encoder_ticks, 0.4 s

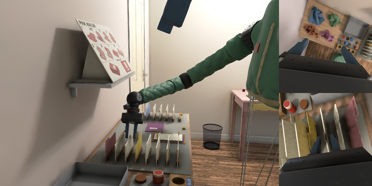R joints 47 38 -68 97 -102 58 -38, 751 -50 110, 5 57 -82, 100 -10 -1, 30. L joints 33 111 -29 105 105 -70 7, 587 762 604, 36 2 -93, 4 -100 0, 110. Torso joints 869. Base. Camera 598 1050 573, 9 -97 -21, -100 -9 -1
2588,2485,1275,3152,889,2709,1617,30,2426,3311,1716,3243,3247,1257,2130,110,869,0,0,2048

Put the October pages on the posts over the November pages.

2576,2478,1271,3134,883,2694,1604,30,2426,3310,1716,3242,3247,1257,2129,110,869,0,0,2048
